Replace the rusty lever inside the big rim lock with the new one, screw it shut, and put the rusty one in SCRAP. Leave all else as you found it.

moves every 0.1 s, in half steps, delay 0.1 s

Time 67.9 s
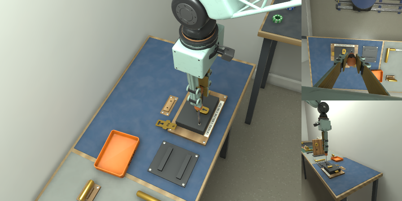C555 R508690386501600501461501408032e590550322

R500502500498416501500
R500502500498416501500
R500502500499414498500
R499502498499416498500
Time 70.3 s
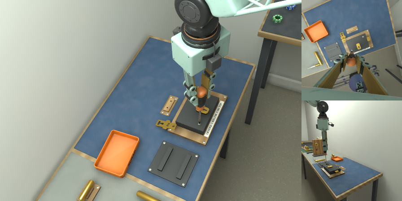C555 R508688386499600501588501547032e592548322

R500500500499582498500
R500500500499584498500
R500498500500582500500
R500500500500582500500
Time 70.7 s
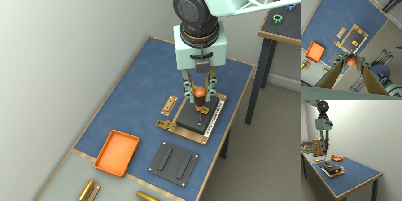C555 R508688386500600501599500489032e592548322

R500500500500582500500
R500500500500582500500
R500498500500582500500
R500500500500582500500
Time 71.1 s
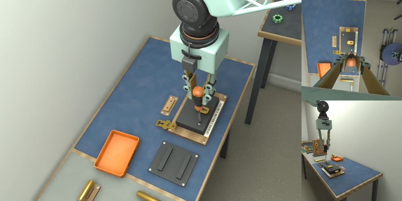C555 R508688385500600501576501435032e591548322

R500500500500584500500
R500500500500586500500
R500500500500586500500
R500500500500586500500
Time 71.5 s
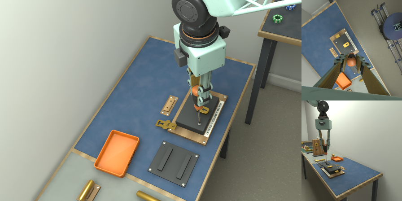C555 R508688386500600501525501403032e591549322

R500500500500586500500
R500498500500586500500
R500500500500586500500
R500500500500586500500
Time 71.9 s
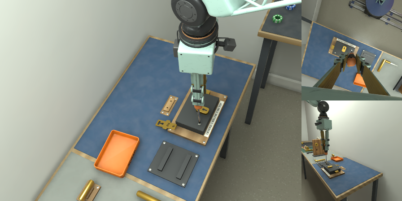C555 R508688386501600500464501407032e591549322

R500500500500588500500
R500500500500588500500
R500500500500588500500
R500500500498586501500
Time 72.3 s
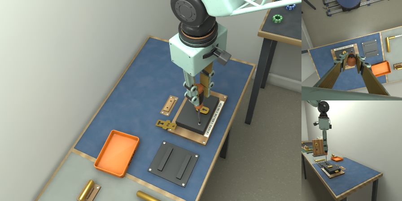C555 R508688385501600500415501447032e591549322

R500500500498586501500
R500500500500586500500
R500498500500586500500
R500498500500588500500
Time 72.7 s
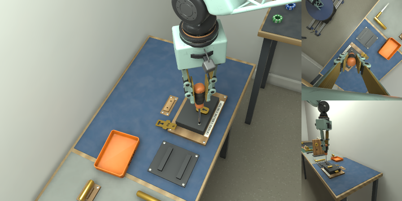C555 R508688386501600499400501506032e591549323

R500500500500588500500
R500500500500586500500
R500500500500586500500
R500498500500586500500
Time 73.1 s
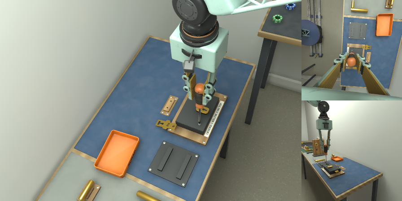C555 R508688386500600499423501564032e591549323

R500504500500566500500
R500512500500532500500
R500514500500488500500
R500506500500448500500
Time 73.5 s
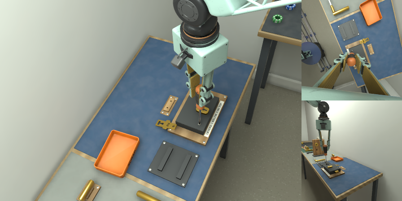C555 R508690386500600499441500581032e591549323

R499502498500424500500
R499502498500416500500
R500502500500414500500
R500502500500414500500
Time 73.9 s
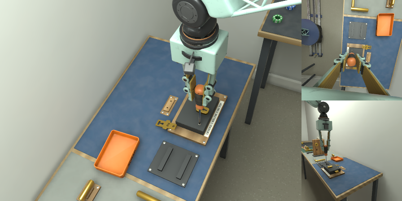C555 R508690385500600500407500536032e591550323

R500502500498414501500
R500502500500416500500
R500502500500416500500
R499502498500414500500
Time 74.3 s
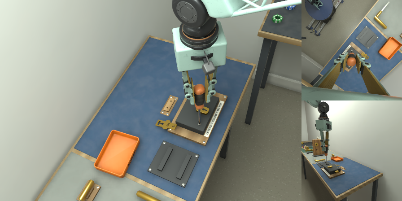C555 R508690386501600500403500476032e591550323

R500502500500414500500
R500502500500414500500
R500502500497414499500
R500502500499414498500
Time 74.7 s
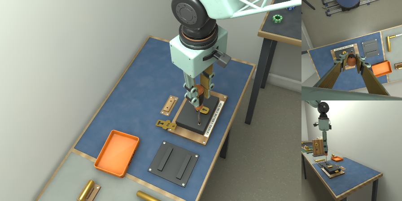C555 R508690386501600500435501424032e590550322

R500502500500416500500
R502502499500416500500
R500502500498416501500
R500502500499414498500
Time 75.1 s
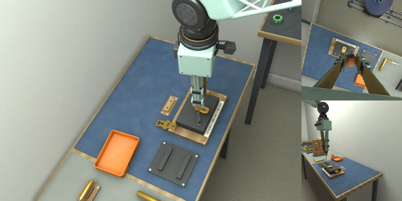C555 R508690386501600501490501400032e591549322

R500502500499414498500
R500502500500416500500
R500502500497416499500
R500502500497416499500
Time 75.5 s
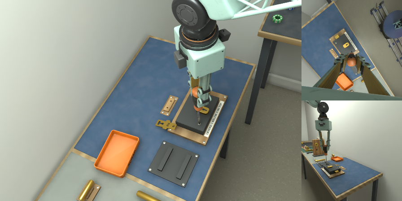C555 R508690386500600501549501413032e591549322

R499502498500416500500
R501502497500416500500
R502502499500414500500
R500502500497414499500
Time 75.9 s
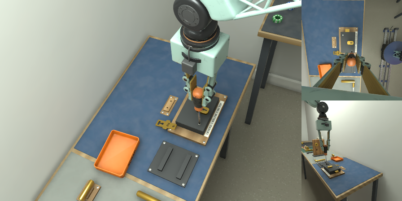C555 R508690385500600502591501458032e591548321

R500502500497416499500
R500502500499416498500
R500502500499416498500
R500502500500416500500
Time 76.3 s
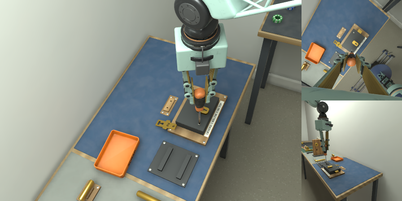C555 R508690385499600501598501517032e591548322

R500502500499416498500
R500502500499420498500
R500502500500448500500
hold
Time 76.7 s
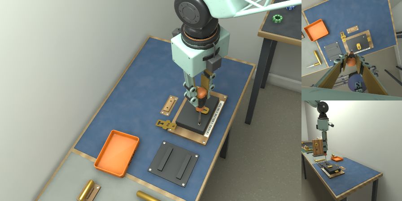C555 R508690386499600500577501564032e592549322

R500502500500498500500
hold
R498502501499504498500
R500494500500516500500
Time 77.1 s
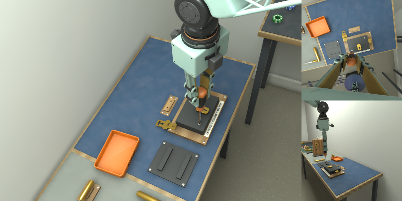C555 R508690386499600500576501565032e591549322

R500488500500534500500
R500486500500556500500
R500494500500572500500
R499500498499582498500
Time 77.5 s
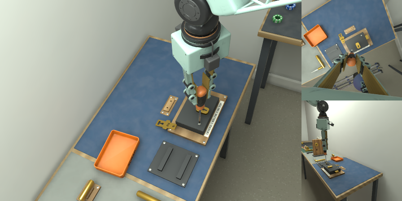C555 R508688386499600500594501533032e592548322

R499500498500582500500
R500498500500582500500
R500498500500582500500
R500500500500582500500
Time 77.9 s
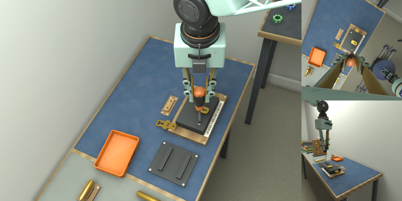C555 R508688385499600501597501474032e592548322

R500502500500582500500
R500500500500582500500
R500498500500582500500
R500500500499582498500
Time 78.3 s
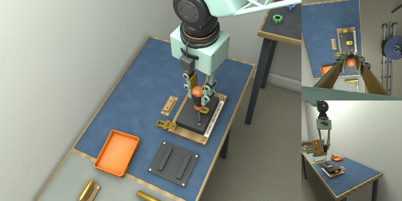C555 R508688385500600501566501425032e591548322

R500500500500584500500
R501500502500584500500
R500498500500586500500
R500500500500586500500
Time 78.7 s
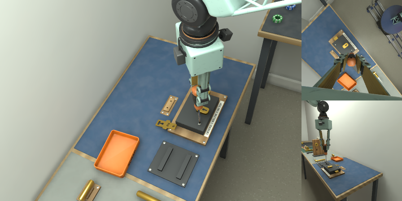C555 R508688385500600501511501401032e591549322

R500502500500586500500
R500500500500586500500
R500498500500586500500
R500500500500586500500
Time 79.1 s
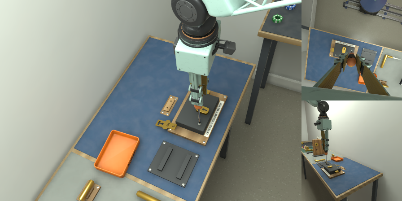C555 R508688385501600500451501413032e591549322

R500500500500586500500
R500500500500588500500
R500498500500588500500
R500498500500586500500
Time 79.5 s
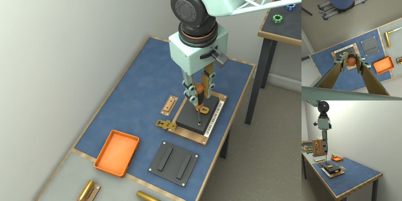C555 R508688385501600500409501459032e591549322

R500500500498586501500
R500500500498586501500
R500500500500586500500
R500498500500588500500
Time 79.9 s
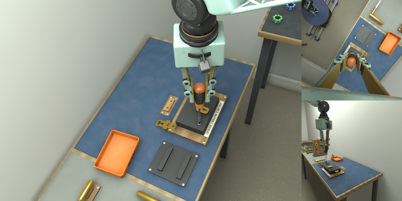C555 R508688385500600499402501520032e591549323

R500500500500588500500
R500500500500586500500
R500500500500586500500
R500504500500570500500
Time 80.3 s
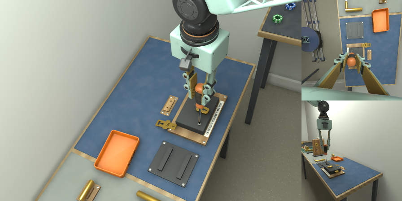C555 R508688385500600499433501574032e591549323

R500510500500536500500
R500512500500492500500
R500508500500452500500
R499502498500426500500
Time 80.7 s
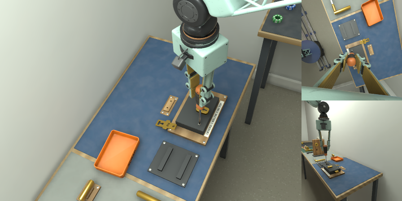C555 R508690386500600499433500575032e591549323

R500502500500416500500
R500502500500414500500
R500502500498414501500
R500502500500416500500
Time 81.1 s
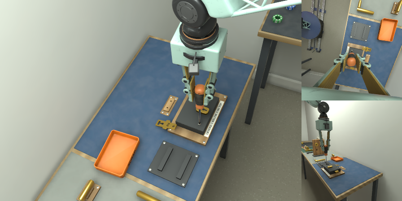C555 R508690386500600499403500523032e591550323

R499502498500414500500
R499502498500414500500
R500502500500416500500
R500502500498416501500
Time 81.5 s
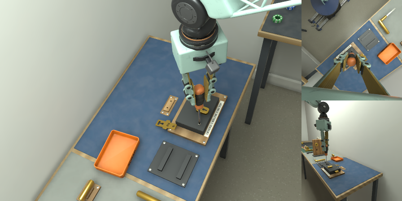C555 R508690385501600500407501463032e590550322

R500502500498416501500
R500502500497416499500
R500502500500416500500
R500502500500414500500
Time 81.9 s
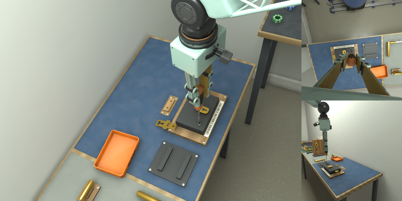C555 R508690386501600500446501416032e590550322

R500502500498414501500
R500502500497416499500
R500502500498416501500
R501502497500416500500
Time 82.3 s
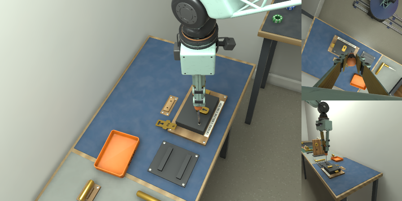C555 R508690386500600501504501400032e591549322

R499502498499416498500
R500502500497414499500
R500502500497414499500
R502502499498416501500
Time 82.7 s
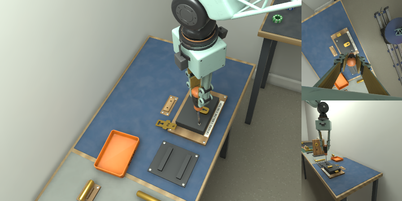C555 R508690386500600501561501421032e591549322

R501502497500416500500
R500502500499416498500
R500502500497416499500
R501502502497416499500
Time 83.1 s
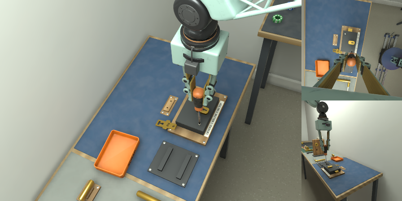C555 R508690385500600501595501470032e591549322

R502502499498414501500
R500502500499414498500
R497502499501416497500
R500502500499416498500
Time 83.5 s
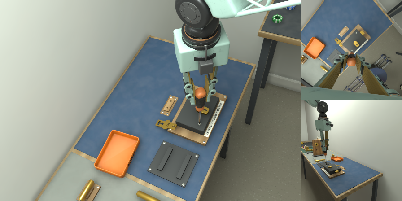C555 R508690386499600501595501531032e591549322

R500502500500418500500
R500502500500446500500
R500502500500478500500
hold
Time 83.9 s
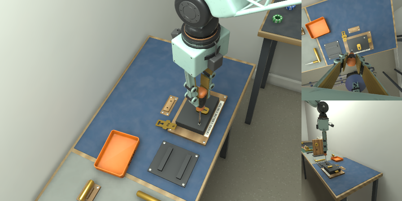C555 R508690386499600500576501565032e591549322

hold
R500494500500516500500
R499488498499536498500
R499486498499558498500
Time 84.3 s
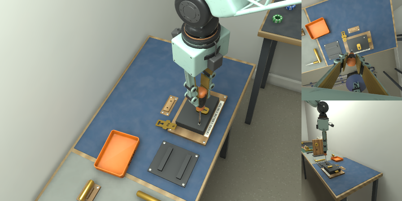C555 R508688385499600500583501556032e592548322

R500494500500572500500
R500500500500580500500
R500500500500582500500
R498498501500584500500
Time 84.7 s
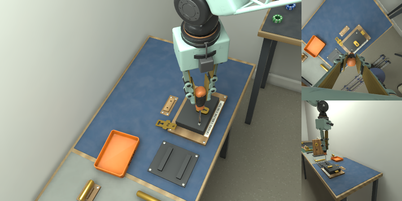C555 R508688385499600500600501504032e592548322

R500498500500584500500
R500500500500582500500
R500500500500582500500
R500500500500582500500
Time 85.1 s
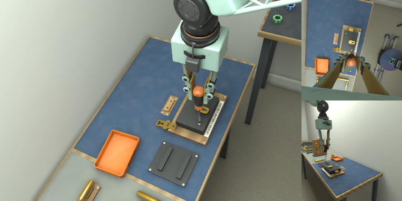C555 R508688385499600501585501447032e592548322

R500500500500582500500
R500500500500582500500
R500500500499582498500
R500500500499584498500
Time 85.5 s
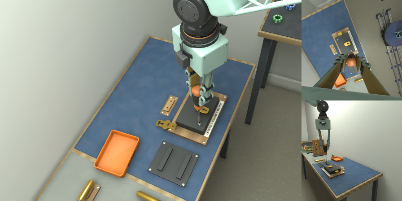C555 R508688385500600501540501409032e591548322

R500500500500584500500
R500500500500586500500
R500498500500588500500
R500500500500586500500
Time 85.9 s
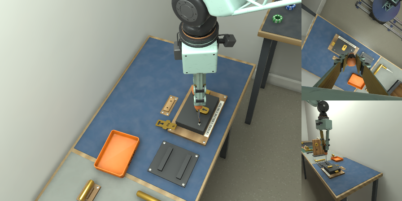C555 R508688385501600500480500402032e591549322

R500500500500586500500
R500500500500586500500
R500500500500588500500
R500500500500588500500
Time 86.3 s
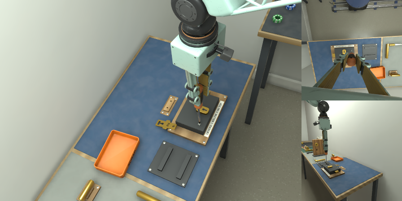C555 R508688385501600500426501433032e591549322

R500498500500586500500
R500500500500586500500
R500500500500586500500
R500500500500586500500
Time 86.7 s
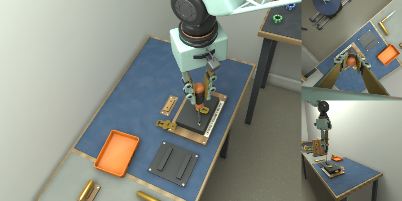C555 R508688385501600500401501489032e591549322

R500500500500588500500
R500500500500588500500
R500498500500586500500
R500498500500586500500
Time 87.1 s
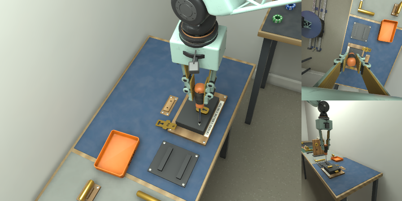C555 R508688385501600499413501549032e591549323

R500500500501586502500
R500504500501570502500
R500510500500536500500
R500512500500492500500
